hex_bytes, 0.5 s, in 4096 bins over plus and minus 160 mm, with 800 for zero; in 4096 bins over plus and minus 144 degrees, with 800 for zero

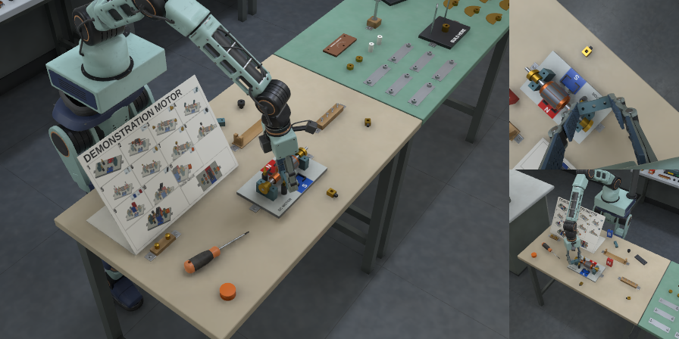R 88 1190 1169, 16 99 6, 34 0 -94, 59. Base. Camera 1301, 0 71 71, 100 0 0

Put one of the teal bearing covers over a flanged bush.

B773338678417FD68DA40800800800
